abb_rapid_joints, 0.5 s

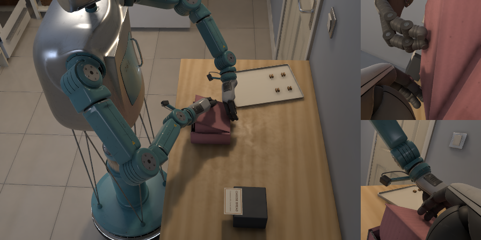R joints 45 39 -90 110 -10 -25 94, 370 12 100, 2 58 -82, 84 44 33, 69, tips 16 5 125, 21 88 125, 4 88 125. L joints 73 22 -120 66 17 24 31, 501 21 56, 34 -36 -87, 10 93 -34, 36, tips 15 -21 124, 21 -72 125, 4 -72 125. Torso joints 440. Base. Camera 430 -1081 1309, -9 65 -76, 100 7 -5
T_ROB_R: MoveAbsJ [45.1,39.4,-89.9,110.2,-9.8,-24.7,94.3], vmax, fine, tool0;
T_ROB_R: g_MoveTo 68.6;
T_ROB_R: Set_thumb [16.0,4.7,124.7];
T_ROB_R: Set_index [20.9,87.9,125.2];
T_ROB_R: Set_middle [3.9,88.5,125.0];
T_ROB_L: MoveAbsJ [73.1,21.9,-120.1,65.5,17.0,24.4,30.6], vmax, fine, tool0;
T_ROB_L: g_MoveTo 35.8;
T_ROB_L: Set_thumb [15.0,-21.0,124.1];
T_ROB_L: Set_index [20.8,-71.6,124.8];
T_ROB_L: Set_middle [4.1,-72.0,125.5];
Set_torso [439.5];
Set_base [0.0,0.0,0.0];

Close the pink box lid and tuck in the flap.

T_ROB_R: MoveAbsJ [37.2,39.1,-83.7,107.6,-19.3,-20.2,95.6], vmax, fine, tool0;
T_ROB_R: g_MoveTo 53.1;
T_ROB_R: Set_thumb [13.9,9.4,124.7];
T_ROB_R: Set_index [20.7,88.1,125.0];
T_ROB_R: Set_middle [3.9,88.2,124.8];
T_ROB_L: MoveAbsJ [73.1,21.9,-120.2,65.5,16.9,24.5,30.6], vmax, fine, tool0;
T_ROB_L: g_MoveTo 36.2;
T_ROB_L: Set_thumb [14.9,-20.8,124.1];
T_ROB_L: Set_index [21.8,-71.6,125.6];
T_ROB_L: Set_middle [4.1,-72.2,125.5];
Set_base [0.1,-0.1,0.0];
